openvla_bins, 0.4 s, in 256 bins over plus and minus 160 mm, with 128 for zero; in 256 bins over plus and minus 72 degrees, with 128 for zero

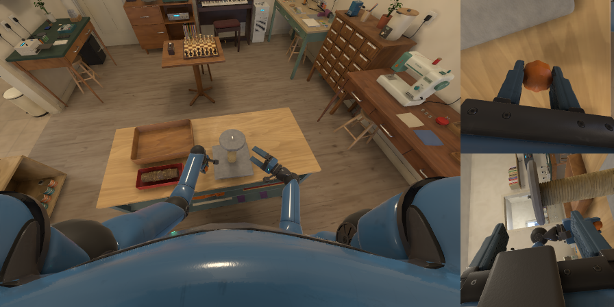R 126 4 817, -76 -56 33, 0 51 86, 94. L -164 99 992, 1 47 88, -35 83 -44, 39. Base. Camera 961, 0 -51 -86

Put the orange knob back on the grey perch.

128 128 128 128 128 128 255 136 99 91 147 125 110 0 128 128 128
